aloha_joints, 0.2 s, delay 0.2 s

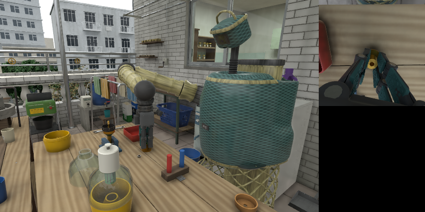R joints 110 26 82 119 107 82 -85, 553 61 34, -1 1 -100, 7 100 0, 17. Torso joints 426. Camera 776 768 390, -36 -90 -25, -93 37 0
[1.923, 0.455, 1.438, 2.076, 1.869, 1.438, -1.490, 0.16, 0.426]

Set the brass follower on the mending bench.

[1.924, 0.455, 1.438, 2.077, 1.870, 1.437, -1.491, 0.35, 0.426]
